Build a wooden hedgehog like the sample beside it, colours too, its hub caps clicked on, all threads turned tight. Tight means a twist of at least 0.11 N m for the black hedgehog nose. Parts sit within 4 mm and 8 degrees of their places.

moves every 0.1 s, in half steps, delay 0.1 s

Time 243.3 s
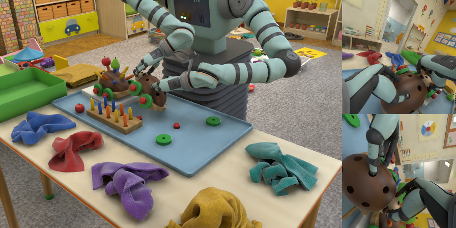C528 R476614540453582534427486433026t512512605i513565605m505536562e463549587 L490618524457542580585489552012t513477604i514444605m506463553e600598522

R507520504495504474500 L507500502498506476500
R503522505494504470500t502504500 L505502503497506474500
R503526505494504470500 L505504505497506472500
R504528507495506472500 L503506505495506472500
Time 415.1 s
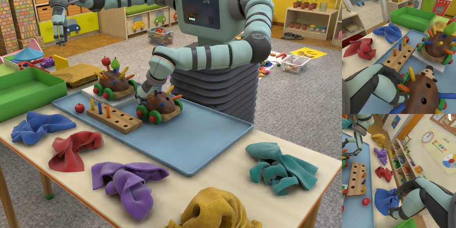C528 R406583544500600500498500400032t513517605i520561605m505562606e419565634 L483624513522573565584452524026t513480605i520442605m505441605e567579502

L458476499487506507500
L436476508478510512500
L415478522469516516500
L397480533460520523500
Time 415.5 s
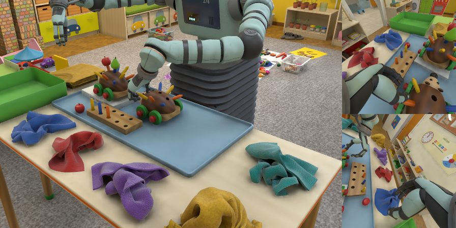C528 R406583544500600500498500400032t513517605i520561605m505562606e419565634 L474620512521580556588459524026t513480605i520442605m505441605e559576503

L385484542457522526500
L382486547455524526500
L388490546455522524500
L401500540460520523500
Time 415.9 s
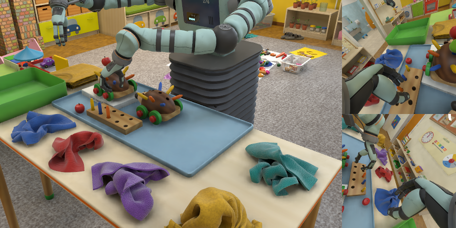C528 R406583544500600500498500400032t513517605i520561605m505562606e419565634 L449616519513595527597482517026t513480605i520442605m505441605e540573512

L421510531468516519500
L448520522477510514500
L470524512486506510500
L489524505
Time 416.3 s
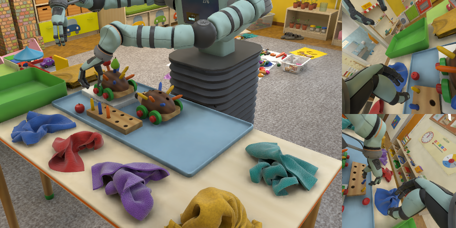C528 R406583544500600500498500400032t513517605i520561605m505562606e419565634 L431618526502600502600497508026t513480605i520442605m505441605e527573523

L501518502
L504510501
hold
hold
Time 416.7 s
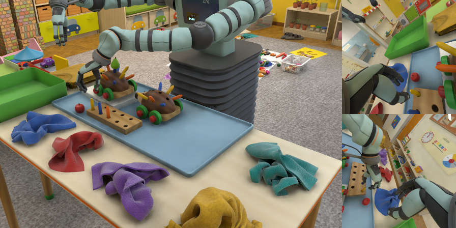C528 R406583544500600500498500400032t513517605i520561605m505562606e419565634 L429621526501600500600499507026t513480605i520442605m505441605e526575525

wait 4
L504500501
hold
hold
L504510501
L504520501
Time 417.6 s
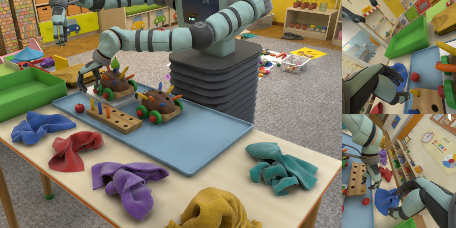C528 R406583544500600500498500400032t513517605i520561605m505562606e419565634 L429622526500600500600500507026t513480605i520442605m505441605e526575524

L505534503499502502500
L505544503
L504544501
L504540501
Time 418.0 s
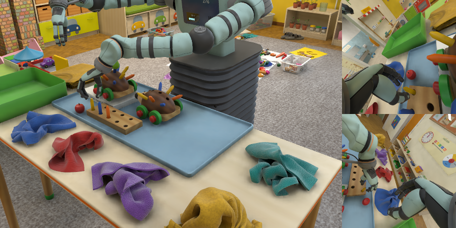C528 R406583544500600500498500400032t513517605i520561605m505562606e419565634 L429630526500600499600500506026t513480605i520442605m505441605e527579526

L504528501
L504518501
hold
hold
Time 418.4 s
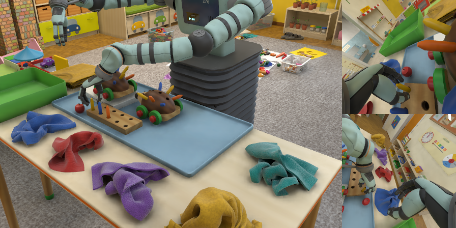C528 R406583544500600500498500400032t513517605i520561605m505562606e419565634 L430635526500600499600500506026t513480605i520442605m505441605e526582527

L504500499
hold
Lt500496500i500502500m500502500
Lt500494500i500504500m500504500
hold
Lt500495500i500504500m500504500
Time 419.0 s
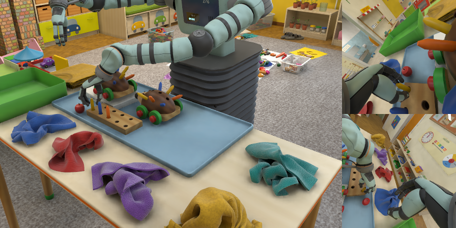C528 R406583544500600500498500400032t513517605i520561605m505562606e419565634 L430635526499600499600501506019t513476605i520444605m505444605e526582527

Lt500495500i500504500m501504500
Lt500495500i500504500m501504500
Lt500496500i500504500m500504500
Li500504500m500505500
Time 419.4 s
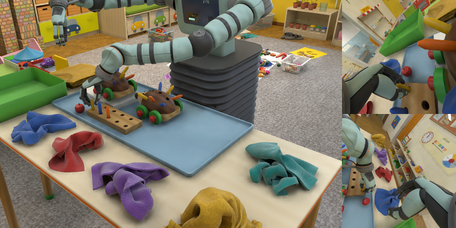C528 R406583544500600500498500400032t513517605i520561605m505562606e419565634 L430635526499600499600501506009t513470605i520449605m506448605e526582527

Lt500497499i500501500m500501500
Lt500494498i500501499m500501499
hold
L502494501t500494498i499503499m500503499e496488499
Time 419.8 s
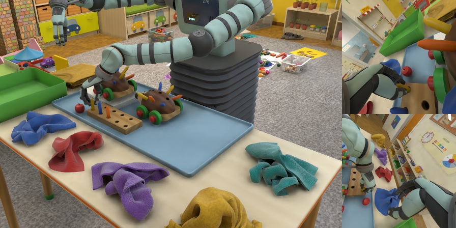C528 R406583544500600500498500400032t513517605i520561605m505562606e419565634 L430635526499600499600501506006t513469604i520450605m506449605e526582527

L504484501e497482497
L506470500e500482492
L509456502502502501500
L522446498505500505500
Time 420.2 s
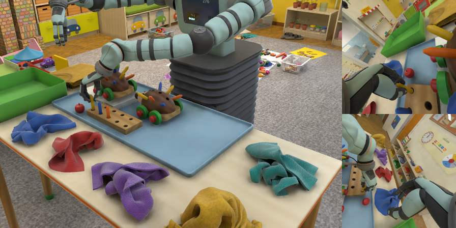C528 R406583544500600500498500400032t513517605i520561605m505562606e419565634 L430630526499600499600501506006t513468604i520450605m506450605e527580526

L539438492506500509500
L562434486512500513500
L584432482517500518500
L606436477520500522500
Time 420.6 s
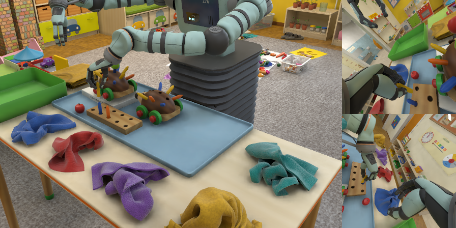C528 R406583544500600500498500400032t513517605i520561605m505562606e419565634 L439616524491599506599509506006t513468604i520450605m506450605e537577515

L618444475523500523500
L625460473523500525500
L629474472524500527500
L631490472526500526500
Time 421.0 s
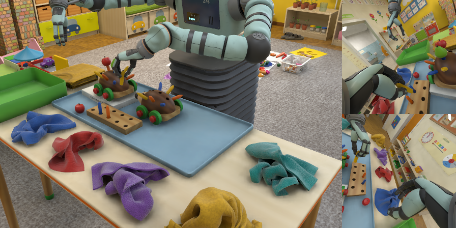C528 R406583544500600500498500400032t513517605i520561605m505562606e419565634 L464605519472594521596526510006t513468604i520450605m506450605e567579502

L631504472526502526500
L629522472524502527500
L623536472523500525500
L606548478521500524500
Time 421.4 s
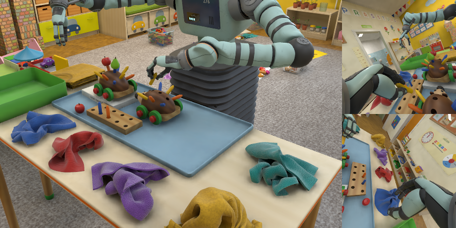C528 R406583544500600500498500400032t513517605i520561605m505562606e419565634 L491606513455581537589542515006t513468604i520450605m506450605e601583504

L585556486518500520500
L556556494514498515500
L530548503509498510500
L508534508505500505500
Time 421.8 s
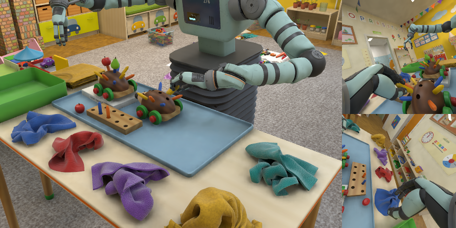C528 R406583544500600500498500400032t513517605i520561605m505562606e419565634 L507616510445570546583552521006t513468604i520450605m506450605e618597518

L496522509t501495499m499504498
L496512507
hold
L501502502
